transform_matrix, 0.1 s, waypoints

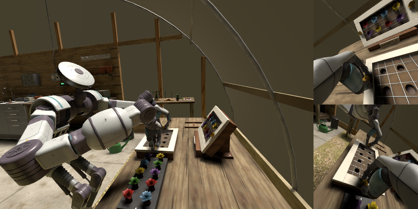R 754 -198 83, 0 -1 -100, 21 98 -1, 17, tips 20 39 152, 34 78 154, 9 76 153. L 751 125 84, 0 0 -100, -94 -35 0, 17, tips 22 -40 153, 34 -77 154, 8 -77 154. Base. Camera 951 -925 445, -22 96 -18, 98 21 -6
right matrix: -0.979 0.206 -0.002 0.754 0.206 0.979 -0.006 -0.198 0.000 -0.007 -1.000 0.083; gripper: 0.017; thumb: 0.020 0.039 0.152; index: 0.034 0.078 0.154; middle: 0.009 0.076 0.153
left matrix: 0.352 -0.936 -0.003 0.751 -0.936 -0.352 -0.001 0.125 0.000 0.003 -1.000 0.084; gripper: 0.017; thumb: 0.022 -0.040 0.153; index: 0.034 -0.077 0.154; middle: 0.008 -0.077 0.154
base: 0.000 0.000 0.000

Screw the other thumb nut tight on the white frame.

right matrix: -0.830 0.557 -0.004 0.752 0.557 0.830 -0.005 -0.196 0.000 -0.007 -1.000 0.085; gripper: 0.001; thumb: 0.024 0.061 0.146; index: 0.032 0.066 0.150; middle: 0.008 0.067 0.150
left matrix: -0.025 -1.000 0.005 0.749 -1.000 0.025 -0.004 0.127 0.004 -0.005 -1.000 0.085; gripper: 0.002; thumb: 0.022 -0.056 0.148; index: 0.033 -0.072 0.153; middle: 0.009 -0.071 0.151
